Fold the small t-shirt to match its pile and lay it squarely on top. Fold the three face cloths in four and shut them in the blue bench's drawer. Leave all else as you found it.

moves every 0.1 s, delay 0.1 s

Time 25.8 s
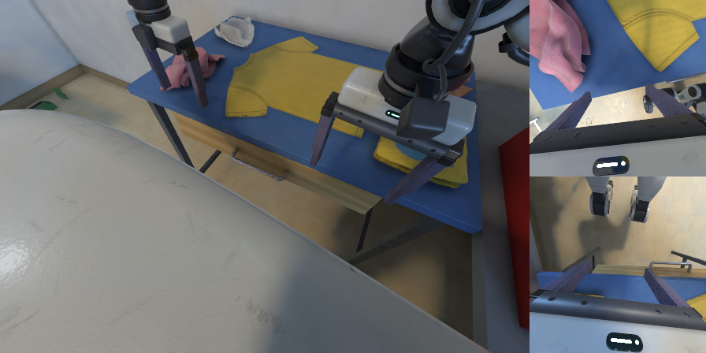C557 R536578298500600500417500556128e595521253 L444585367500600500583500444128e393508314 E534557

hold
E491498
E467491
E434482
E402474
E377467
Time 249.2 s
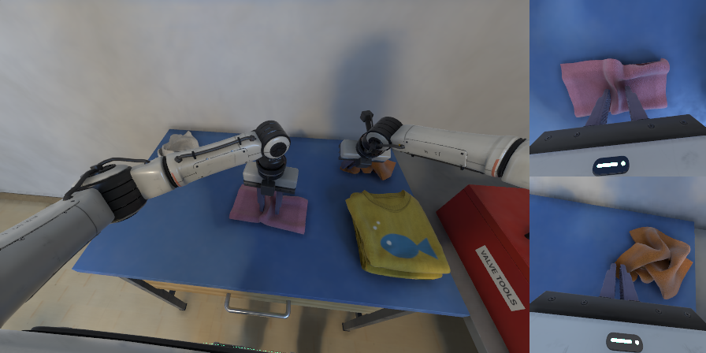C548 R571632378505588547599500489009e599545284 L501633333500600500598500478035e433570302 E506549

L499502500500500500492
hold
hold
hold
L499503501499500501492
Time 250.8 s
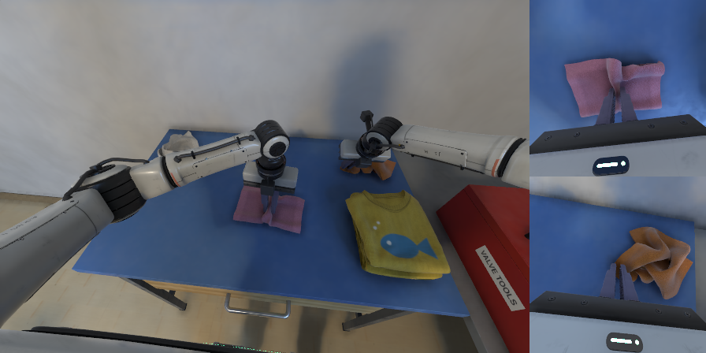C548 R571632378505588547599500489009e599545284 L501633333501600501598499479012e433570302 E506549

L500503500499500501494
hold
L499503500500500500500
hold
hold
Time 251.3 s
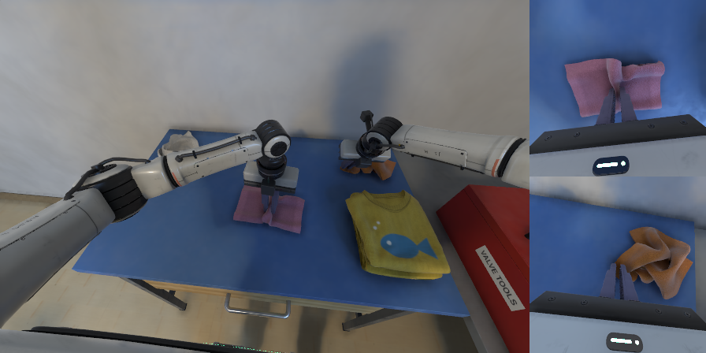C548 R571632378505588547599500489009e599545284 L501633333500600500598500478012e433570302 E506549

hold
R500504500 L499493500
R500503500 L499483500
L500477501
R499503500 L500476500e500487506
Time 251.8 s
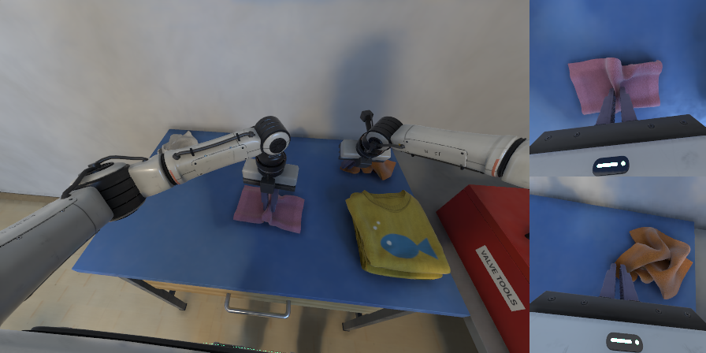C548 R571632378505588547599500489009e599545284 L501629333500600500598500478011e432569302 E506549

R489503501500503500500e491498506 L500476500
R478503502500506500500 L499476501
R470503502499507500497 L498476500
R469503501499507500500 L497475499e496484505
R468503500500507501500 L492474498500499500500e491479506
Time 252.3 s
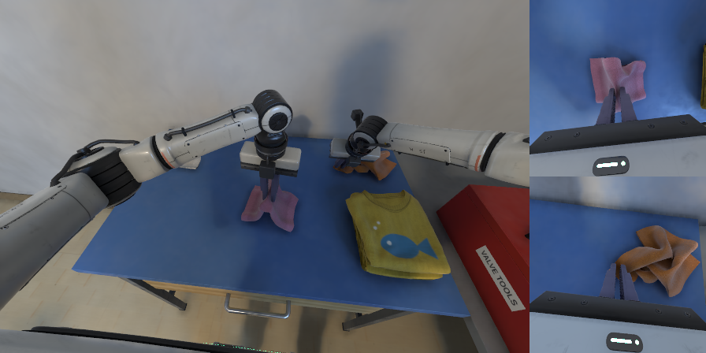C548 R562632379510588546598499481009e590545289 L501615332500600500598500478011e431560305 E506549

R467503500500507501500 L488474497e486475506
R465503500499506501506 L484476496499498500500e480473504
R463503500499505500500 L480478495499498500500e477472502
R462503499500504500500 L477483493500498500500e476481499
R462503498500503501500 L475489492500497500500
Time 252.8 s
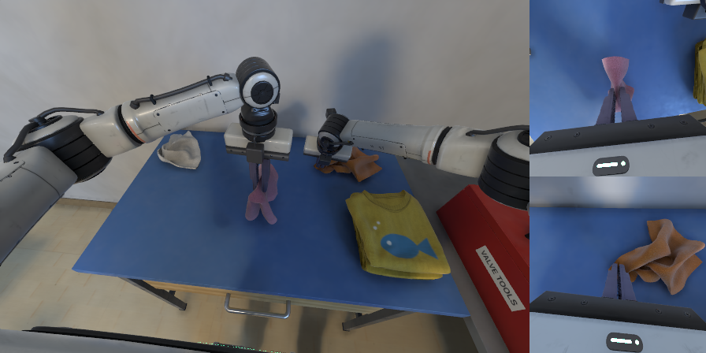C548 R546632380514588545596499471003e579546293 L493603331500600500598500481011e423549307 E506549

R462503497499502501497 L473493492499497501500
R463503497 L474496493499498501500e475494493
R475503497 L484499495e483494495
R490503498500500501509
L501500500
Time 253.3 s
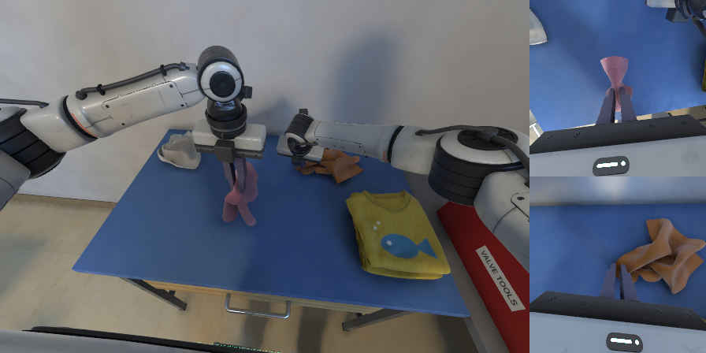C548 R529632379516588544595499468009e565548296 L481599327500600500599500484011e411546304 E506549

L501500501500499500500
hold
hold
R500503499
hold
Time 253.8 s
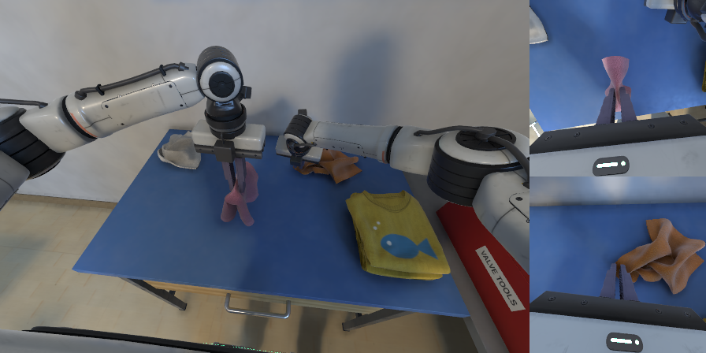C548 R528632379515588545595500468008e565548296 L481599327500600500599500485011e411546304 E506549

hold
hold
hold
hold
hold
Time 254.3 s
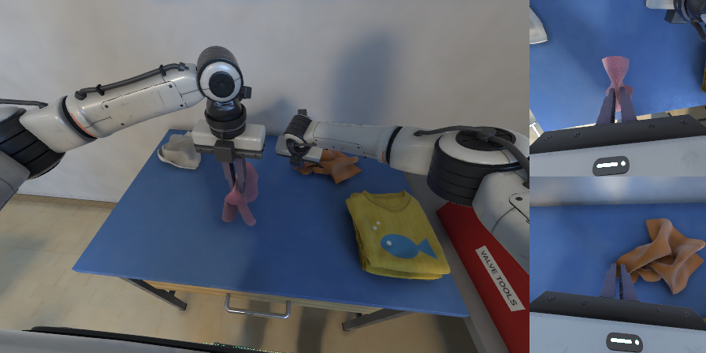C548 R528632379515588545595500468008e565548296 L481599327500600500599500484011e411546304 E506549

hold
hold
hold
hold
hold
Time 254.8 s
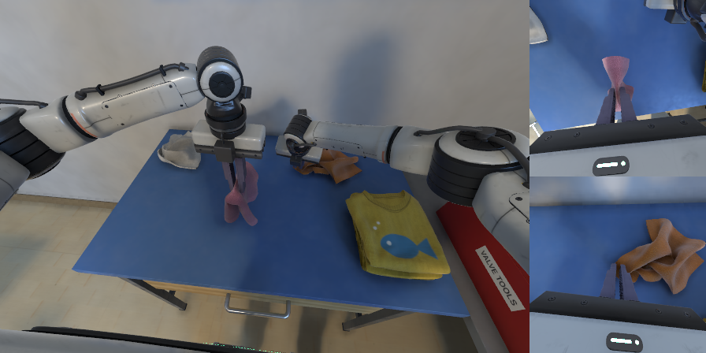C548 R528632379515588545595500468008e565548296 L481599327500600500599500484011e411546304 E506549

hold
hold
hold
hold
hold
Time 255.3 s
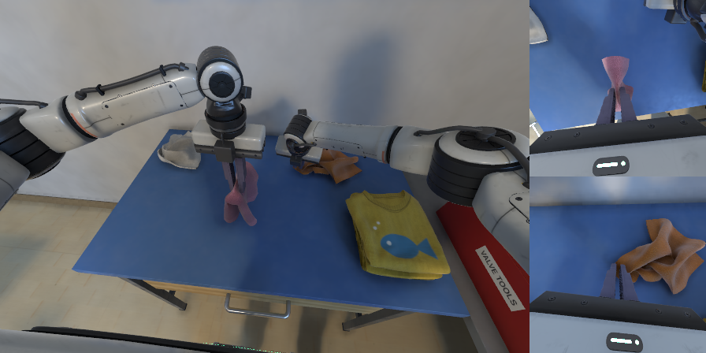C548 R528632379515588545595500468008e565548296 L481599327500600500599500484011e411546304 E506549

hold
hold
hold
hold
hold
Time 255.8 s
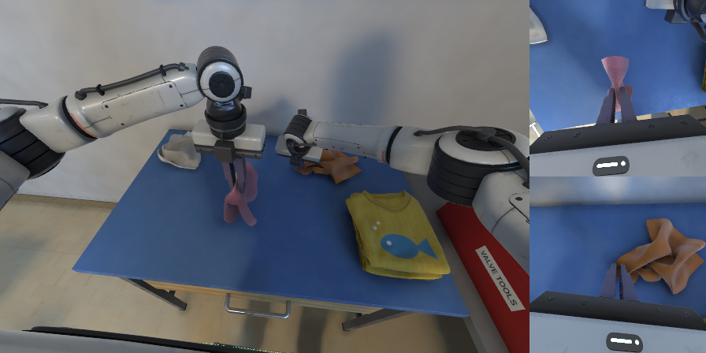C548 R528632379515588545595500468008e565548296 L481599327500600500599500484011e411546304 E506549

hold
hold
hold
hold
hold
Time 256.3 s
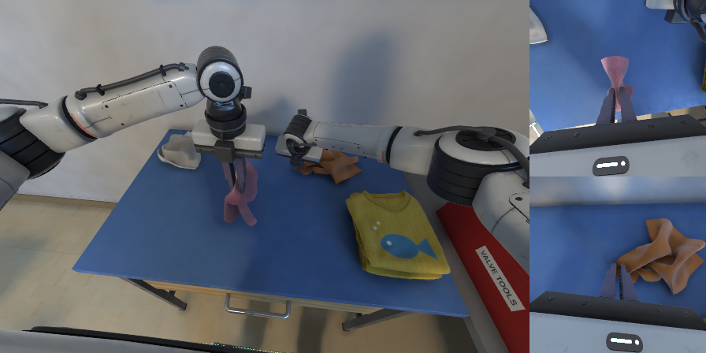C548 R528632379515588545595500468008e565548296 L481599327500600500599500484011e411546304 E506549

hold
hold
hold
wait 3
R484503496499500500500 L481499494500499500500
R468503493498499500500 L462498488500498500500
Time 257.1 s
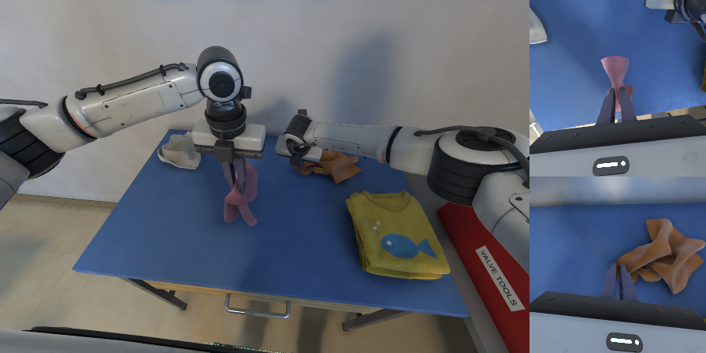C548 R528632379515588545595500468008e565548296 L481599327500600500599500484011e411546304 E506549

R458503489498497501500 L453497485499497500500
R459503488498496501500 L455496485499497500500
R461503485498494501500 L457497486499497501500
R461503481497492501500 L458498486
R462503478497490501500 L459498487499498500500
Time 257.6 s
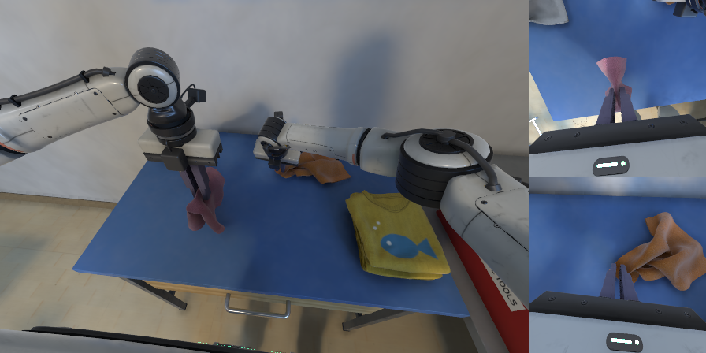C548 R509632374512589543597499474009e553549296 L459597319501600500599500489011e390546293 E506549

R463503475496489502500 L461499488500499500500
R466503471496487501500 L463500488
R470503468496485501500 L465500489
R475503465496483501500 L465500489
R480503463496482501500 L468500489
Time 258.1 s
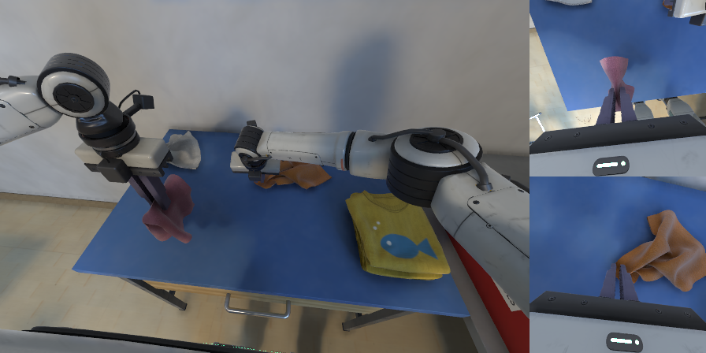C548 R491632361502592540600499496009e551548296 L438597313501600501599499490011e373544276 E506549

R486503463496482500500 L479500493
R491503464496482500500e516494501 L492500498
R496503465496481499500
R500503465496481499500
R502504465496481499500
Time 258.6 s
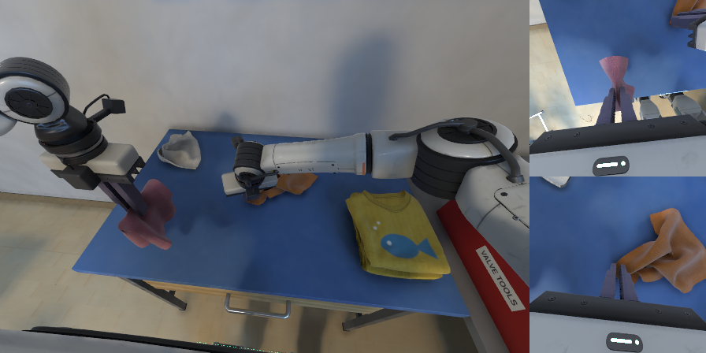C548 R485632342490593534596499529009e558545297 L428597309500600500599500489011e368542266 E506549

R504503465496481499500
R507503466496482498500
R509503467496482498500
R512503467496481498500
R514503468496481498500
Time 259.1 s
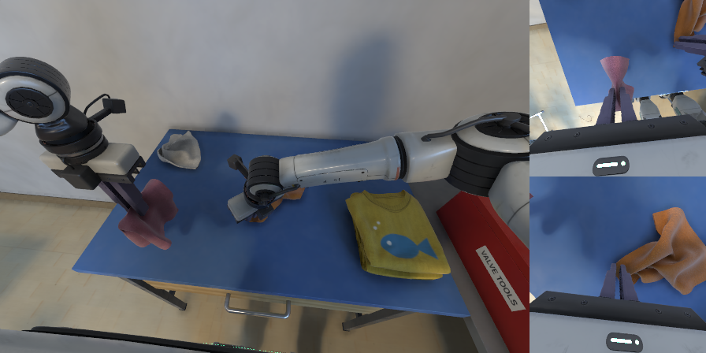C548 R487632325483595525580499560009e568542296 L429597309500600500599500490011e368542267 E506549

R516503469497482498500e517492497
R518503469497482498500e519493496 Le500497500
R520503469497481497500e520495495
R522503470497481497500e520496494
R522503472498482497500e520495494
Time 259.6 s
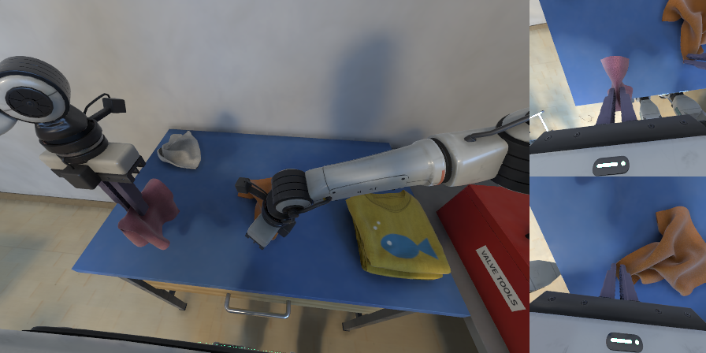C548 R495633309479597515555499583009e579539294 L429596309500600500599500489011e368541267 E506549

R523503474498483498500e520495493
R523503475498484498500e519494493
R523503476498485498500
R522503478498487498500
R521503480499489499500
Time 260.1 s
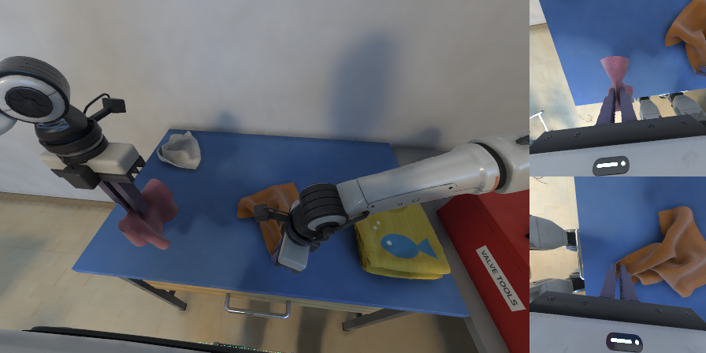C548 R506633297479598507527499596009e589536290 L429597309500600500599500490011e368541267 E506549

R514503487499493499500
hold
hold
R502502498
hold
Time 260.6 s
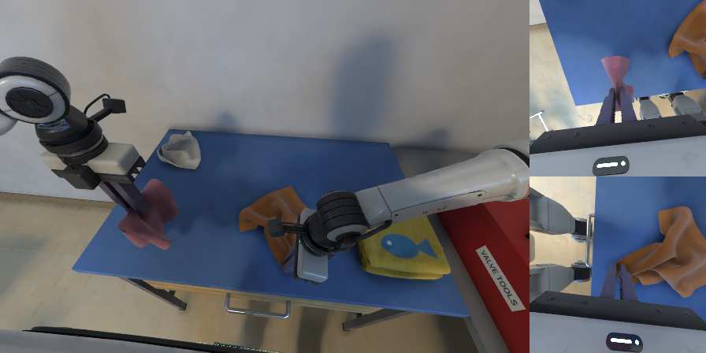C548 R512633292479598504517499599009e594535288 L429597309500600500599500490011e368541267 E506549

hold
hold
hold
hold
hold
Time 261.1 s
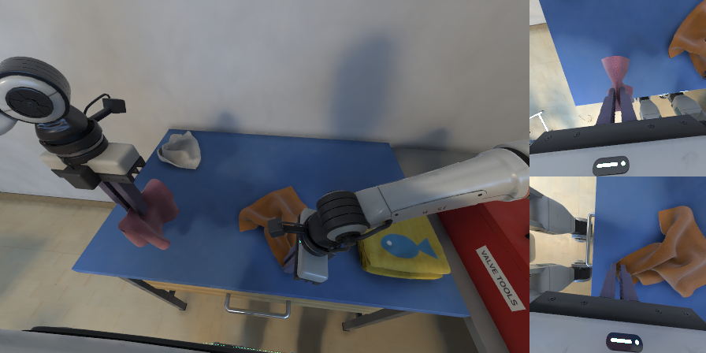C548 R512633291479598504517499599009e594535288 L429597309500600500599500490011e368541267 E506549

hold
hold
hold
hold
hold
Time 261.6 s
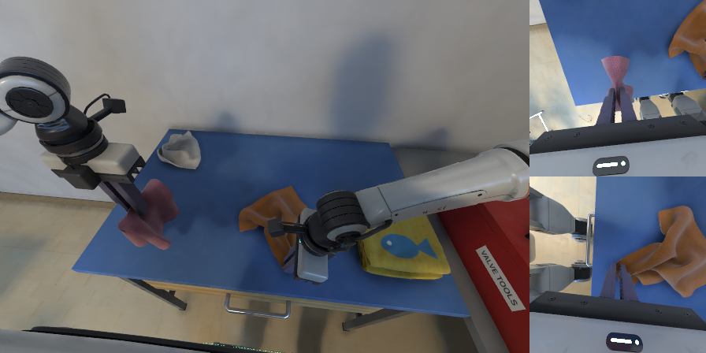C548 R512633291479598504517499599009e594535288 L429597309500600500599500489011e368541267 E506549

hold
hold
hold
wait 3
R501497500499500500503
R500491501499499500506
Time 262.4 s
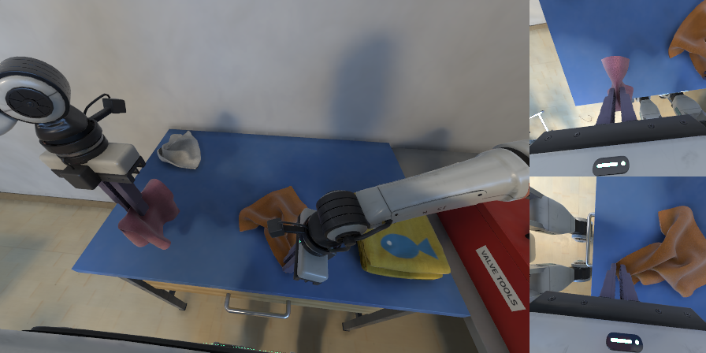C548 R512632291479598504517499599009e594535288 L429597309500600500599500490011e368541267 E506549

R497488503
R494487504500499499512
R492488507502499498500
R490490509504498497506
R487492511504498497500
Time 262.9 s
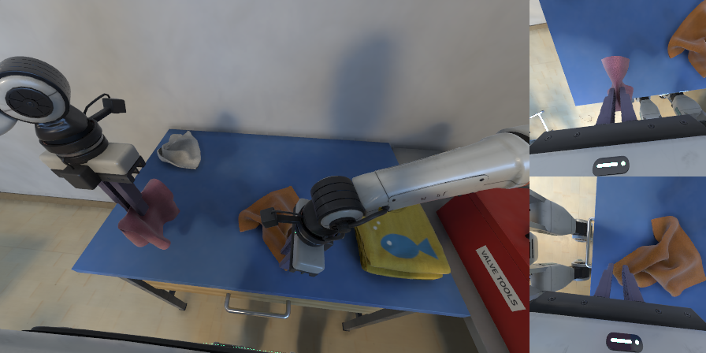C548 R508626294482598506514497599026e590530289 L429597309500600500599500490011e368541267 E506549

R486493512504498496505
R485492512504498496500e477490508
R486493511504498497500e479490506
R492496507503499498500e487495504
hold
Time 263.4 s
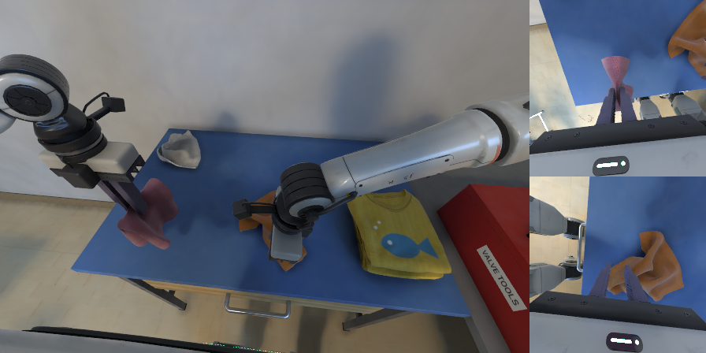C548 R502622300487599511510490599031e580526293 L429596309500600500599500490011e368541267 E506549

hold
R500501500
hold
hold
hold
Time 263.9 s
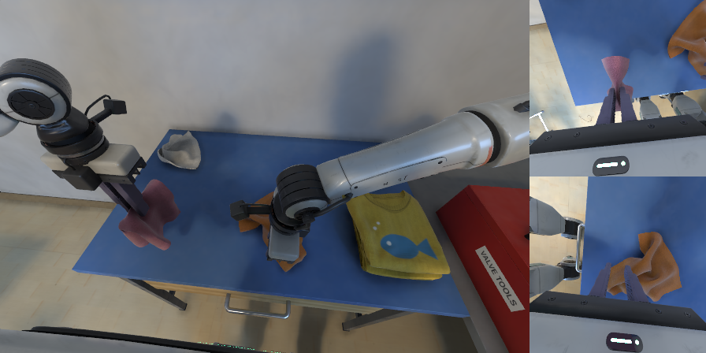C548 R501623300487598512510489599031e579527293 L429597309500600500599500489011e368541267 E506549

hold
hold
B493500500
B479500500
B463500500
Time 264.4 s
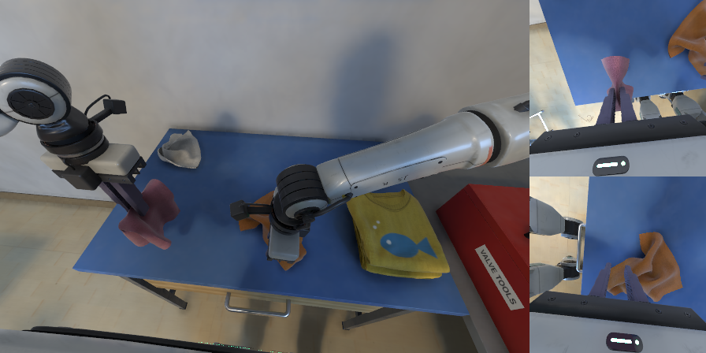C549 R501623300487599512510490599031e579527292 L429597309500600499599500490011e368541266 E506549

B452500500
B447500500
B449500500
B458500500
B472500500
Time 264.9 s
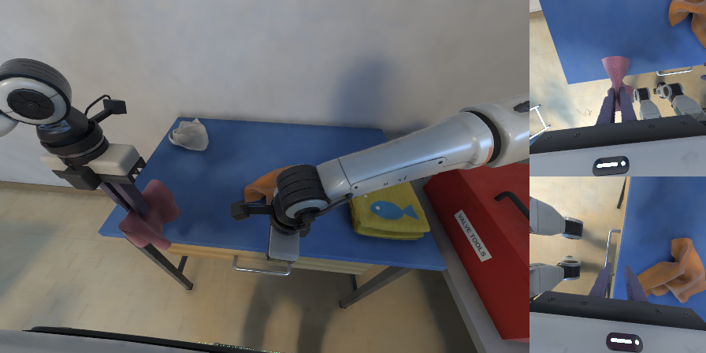C548 R501623300487598512510489599031e579527296 L429597310500600500599500490011e368541269 E506549

B489500500
hold
hold
B499500500
hold
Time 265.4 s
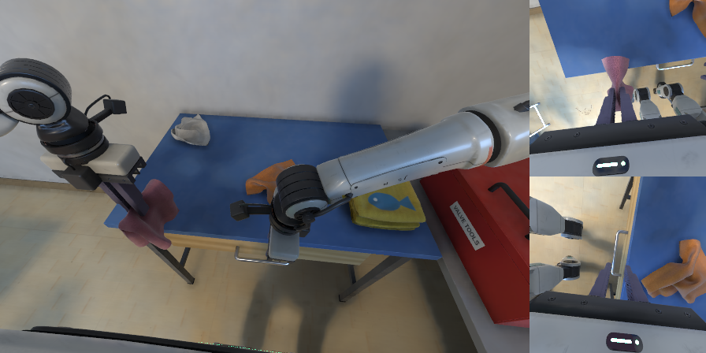C548 R501623300487598512510489599031e579527293 L429597309500600500599500490011e368541266 E506549

hold
hold
hold
hold
hold
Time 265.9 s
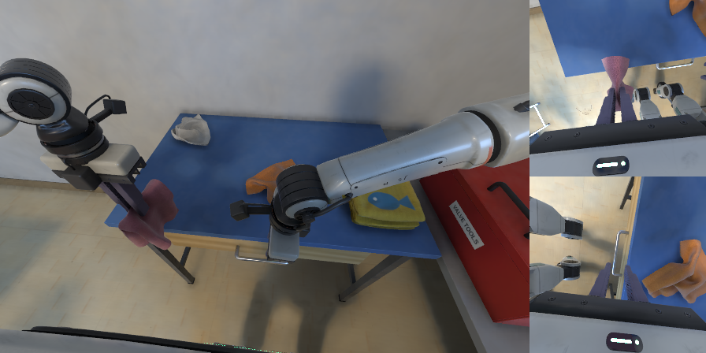C548 R501623300487598512510489599031e579527293 L429597309500600500599500490011e368541267 E506549

hold
hold
hold
hold
hold
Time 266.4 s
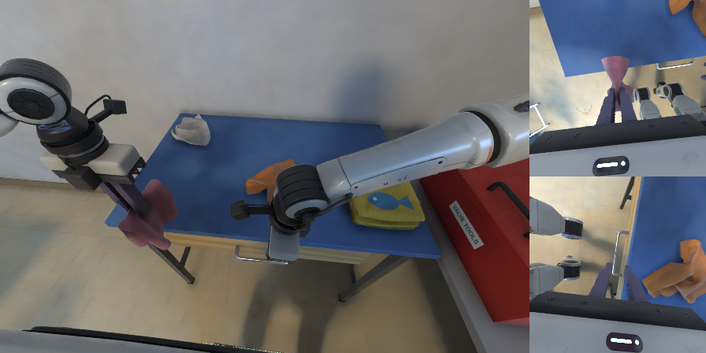C548 R501623300487598512510489599031e579527293 L429597309500600500599500490011e368541267 E506549

hold
hold
hold
hold
hold
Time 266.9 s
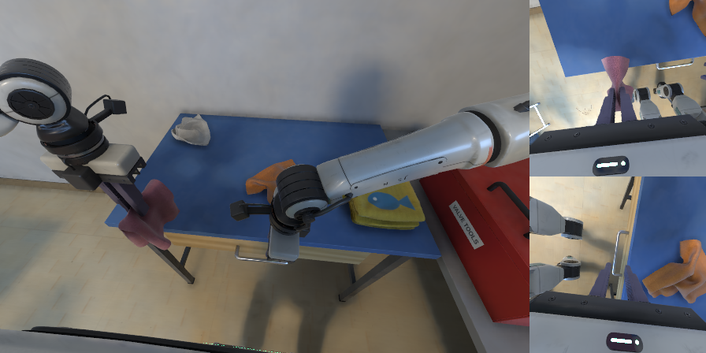C548 R501623300487598512510489599031e579527293 L429597309500600500599500490011e368541267 E506549

hold
hold
hold
hold
R499510500501500500500
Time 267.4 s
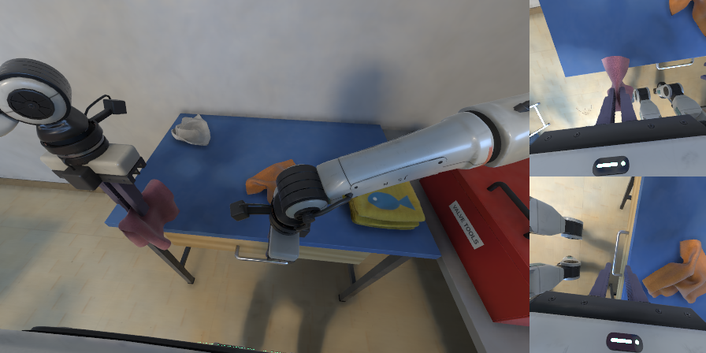C548 R501623300487598512510489599031e579527293 L429597309500600500599500490011e368541267 E506549

R497520500502500500497
R496523500502500500500
R497523500502500500500
R497523499502500500500
R497523500502500500500
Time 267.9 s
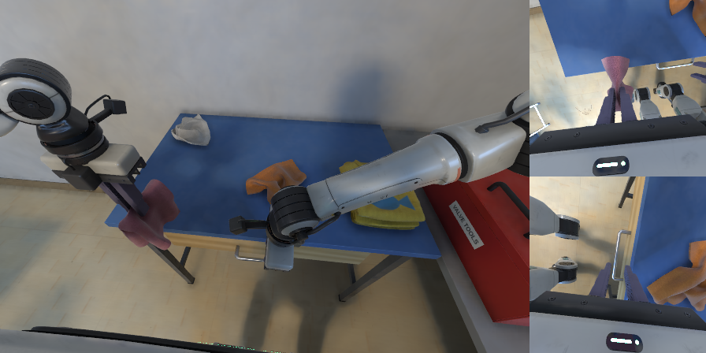C548 R500633300488598515510486599028e576533295 L429597309500600500599500490011e368541267 E506549

R497523500502500500496
R497523500502499500500
R498523501502500500500e493513501
R499524502
R500525503
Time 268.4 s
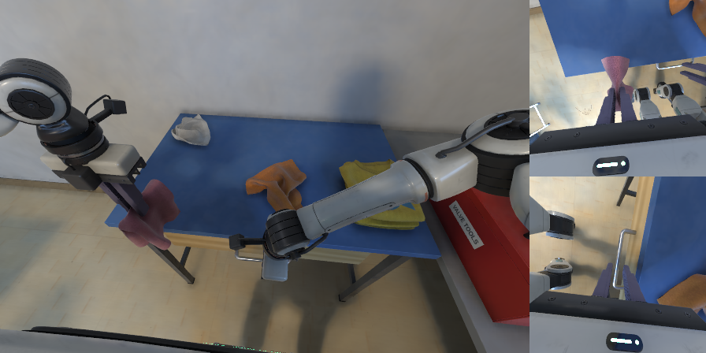C548 R499646300488598518510483598024e572542295 L429597309500600500599500490011e368541267 E506549

R501525503
R501524503
R500522502
R500514501
R500505501
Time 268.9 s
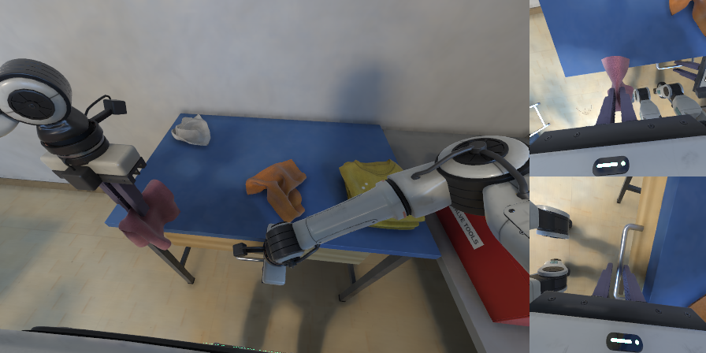C548 R499659302488598518510483598024e569552294 L429597309500600500599500489011e368541266 E506549

hold
R500500500500500500491
hold
R500499501
hold
